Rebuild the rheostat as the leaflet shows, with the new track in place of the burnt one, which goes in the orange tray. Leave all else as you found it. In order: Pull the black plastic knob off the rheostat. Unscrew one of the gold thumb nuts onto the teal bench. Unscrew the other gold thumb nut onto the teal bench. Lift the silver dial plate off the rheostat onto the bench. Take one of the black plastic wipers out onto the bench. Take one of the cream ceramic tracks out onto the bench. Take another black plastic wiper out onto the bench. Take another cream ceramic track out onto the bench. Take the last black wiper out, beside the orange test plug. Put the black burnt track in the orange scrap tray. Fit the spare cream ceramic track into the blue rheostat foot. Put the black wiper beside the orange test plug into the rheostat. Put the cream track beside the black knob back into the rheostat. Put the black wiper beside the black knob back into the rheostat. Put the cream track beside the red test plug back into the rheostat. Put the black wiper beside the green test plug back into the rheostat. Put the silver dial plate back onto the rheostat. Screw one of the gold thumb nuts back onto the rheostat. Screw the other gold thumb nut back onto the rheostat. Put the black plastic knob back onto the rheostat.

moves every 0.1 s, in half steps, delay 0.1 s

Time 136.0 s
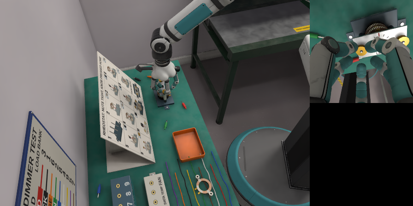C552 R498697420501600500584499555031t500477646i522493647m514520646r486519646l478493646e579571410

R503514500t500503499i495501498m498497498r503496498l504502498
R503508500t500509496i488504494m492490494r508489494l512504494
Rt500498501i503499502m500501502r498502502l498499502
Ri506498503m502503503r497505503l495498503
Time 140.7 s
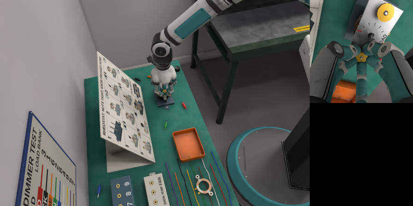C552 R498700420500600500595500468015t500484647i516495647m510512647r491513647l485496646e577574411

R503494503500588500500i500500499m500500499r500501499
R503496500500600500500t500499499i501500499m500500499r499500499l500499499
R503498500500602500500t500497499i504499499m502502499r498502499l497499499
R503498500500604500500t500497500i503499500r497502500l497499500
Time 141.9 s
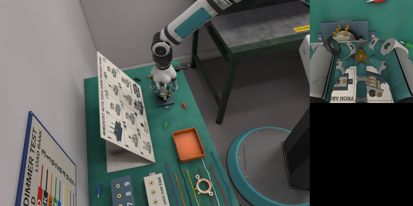C552 R498700420500600500417500444025t500480647i520493646m513516647r488517647l482494646e578573411

R503498500500602500500l499499500
R503498500500602500500
R503498503500602500500l499500500
R503498503500602500500
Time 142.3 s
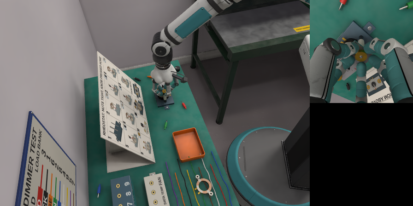C552 R498700420500600500400500509025t500480647i520493646m513516647r488517647l481494646e578573410

R501498502498602501500
R503498500498602501500
R504498502500604500500
R503498503500604500500
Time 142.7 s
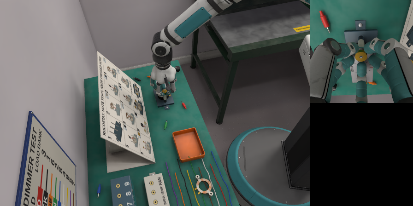C552 R498700420500600500435500576025t500480647i520493646m513516647r489516646l481494647e578573410

R501498502500602500500
R501498502498602501500
R503498500498602501500
R503498500500602500500
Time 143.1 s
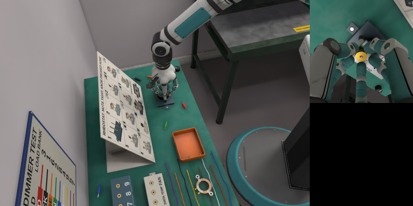C552 R498700420500600500508500600025t500480647i520493646m513516647r488516646l481494647e577573411

R501498502500602500500m499501500
R503498503500604500500
R503498503500604500500
R503498500500602500500
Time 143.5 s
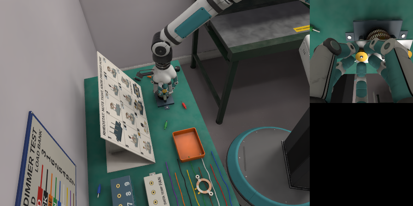C552 R498700420500600500576500565025t500480647i520493646m512516647r488516646l481494647e577573411

R503498500500590500500
R503498500500550500500
R501498502500516500500
hold
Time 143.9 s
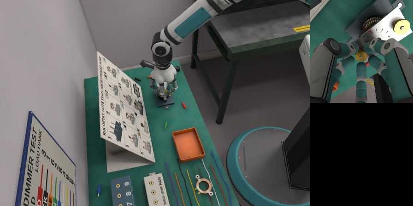C552 R498700420500600500599500510025t500480647i520493646m512517647r488516646l481494647e577573411

hold
R503502500t500503500i498501500m499497500r501498500l502501500
R503504500500498500500t500506500i496502500m497495500r503496500l505501500
hold
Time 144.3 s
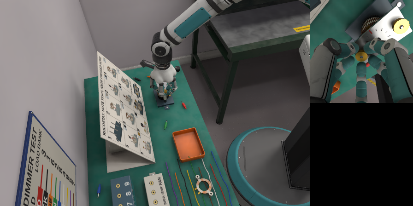C552 R498700420500600500600500509023t500481647i518493646m511516647r488516647l481494647e577574410

R503500503498490501500i496502500m496495499r503496500l505501500
R503500503498456501500t500500499i495502500m499499499l505502500
R501500502500418500500t500504498i498501499m498496498r502497498l503501498
R501500502501400502500t500509496i493502496m495491495r505493495l508504495
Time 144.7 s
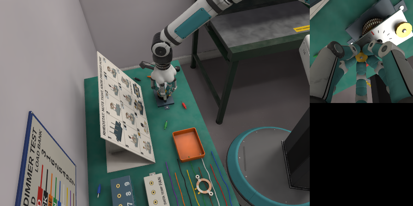C552 R498700420500600500597500523017t500483648i516495647m509514648r490513647l485494648e577574411

R503500500501396502500t500512494i487503492m492486491r509489492l513506491
R501500502500396500500t500512494i485503491m491484490r510487491l515507491
R501498502500396500500m492484490
R501498502500398500500
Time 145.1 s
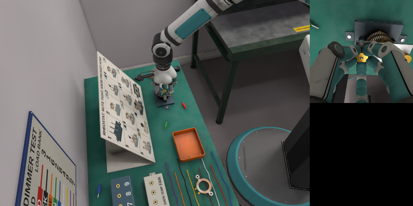C552 R498701420500600500553500584015t500485647i515496646m508514647r491512646l486495646e577574410

R501498502500398500500m495484491
R501498502500396500500
R501498502500396500500
R501498502500398500500
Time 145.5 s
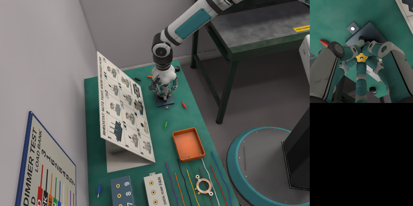C552 R498701420500600501478499598014t500485647i515496646m508514647r491512646l486495646e577574410

R501498502500398500500m495483491r508488491l513508491
R501498502500398500500
R503498500500398500500
R503498500500396500500
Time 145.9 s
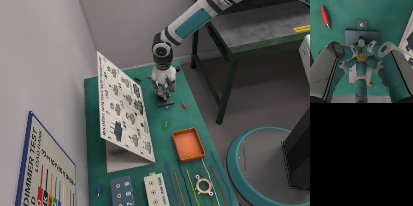C552 R498700420500600500411499546015t500485647i515495646m508513647r492512646l486495646e577574411

R502498499500396500500
R502498499500398500500
R503498500500398500500
R503498500500398500500
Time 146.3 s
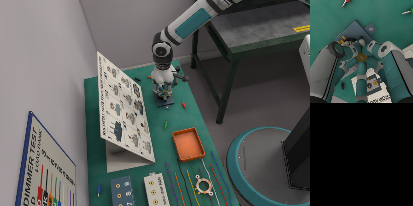C552 R498700420499600500405499470015t500485647i515495646m509513647r492512646l486495646e577574411

R503498500500398500500
R503500500500396500500
R503498500500396500500r507487492
R504498499500398500500
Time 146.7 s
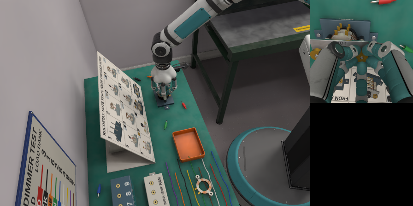C552 R498700420500600500445500417015t500485647i515495646m509513647r492512646l486495646e577574411

R504500499500398500500
R503498500501396502500
R504498502501396502500
R504500502500398500500
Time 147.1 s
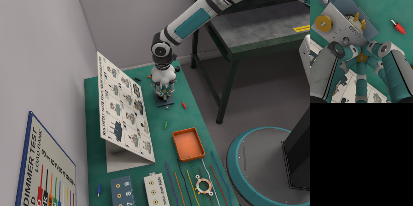C552 R498700420500600500520500402015t500485647i515495646m509513647r492512646l486495646e577574411

R504500502500398500500
R504498502500398500500
R504498502500404500500i486505491m495483490r506488492l513506491
R504500502500440500500
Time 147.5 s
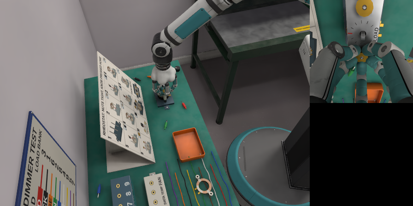C552 R498700420500600500583500444015t500485647i515495646m509513647r492512646l486495646e577574410

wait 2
R503498503500500500500
Rt500509495i489503494m495488493r505491495l510505494
R503496503t500503498i496501498m499495498r502497498l503502498
R503492503500508500500t500499500i501500500m501500500r500501500l499500500
